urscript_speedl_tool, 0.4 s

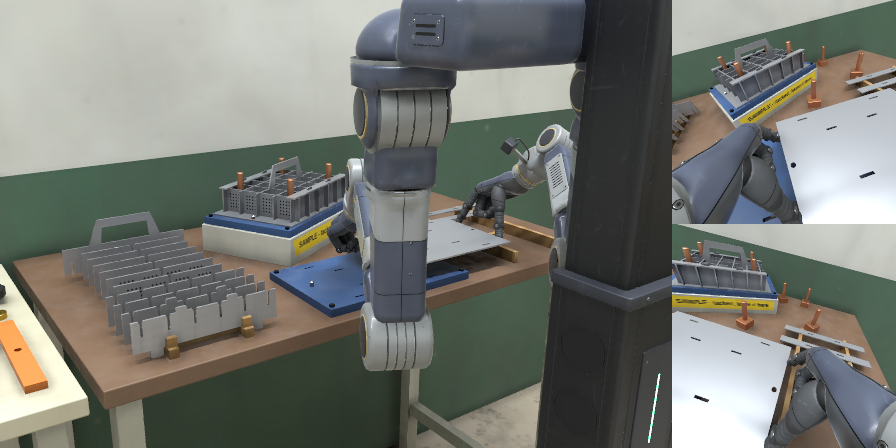R 302 451 1427, -35 91 -22, -51 1 86, 68, tips 7 -12 122, 16 106 124, 5 35 73, -9 33 67, -20 34 63. L 64 453 1266, 34 91 25, 61 -1 -79, 68, tips 8 12 122, 16 -106 124, 6 -35 72, -9 -33 67, -20 -34 63. Base. Camera 505, 0 30 95, 100 0 0

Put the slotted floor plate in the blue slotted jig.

speedl(in_tool([0.182, -0.012, 0.086, 0.00, 0.00, 0.00]), a=5) # right
rq_move(75) # right
set_thumb([0.000, 0.000, 0.000]) # right
set_index([0.000, 0.000, 0.000]) # right
set_middle([0.000, 0.000, 0.000]) # right
set_ring([0.000, 0.000, 0.000]) # right
set_little([0.000, 0.000, 0.000]) # right
speedl(in_tool([-0.183, -0.009, -0.087, 0.00, 0.00, 0.00]), a=5) # left
rq_move(76) # left
set_thumb([0.000, 0.000, 0.000]) # left
set_index([0.000, 0.000, 0.000]) # left
set_middle([0.000, 0.000, 0.000]) # left
set_ring([0.000, 0.000, 0.000]) # left
set_little([0.000, 0.000, 0.000]) # left
set_base([0.000, 0.000, 0.000])
